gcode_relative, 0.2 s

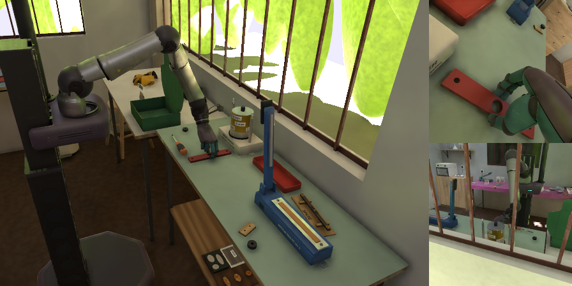R 561 -60 17, 0 0 -100, 0 -100 0, 30, tips 15 24 124, 23 69 125, 6 69 125, -10 43 56, -22 42 51. Base. Camera -1 -1207 803, 39 77 -50, 90 -43 3

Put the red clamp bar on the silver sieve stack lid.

G91 G1 X-1.7 Y-1.8 Z22.4 A0.0 B0.1 C1.5 S9.7
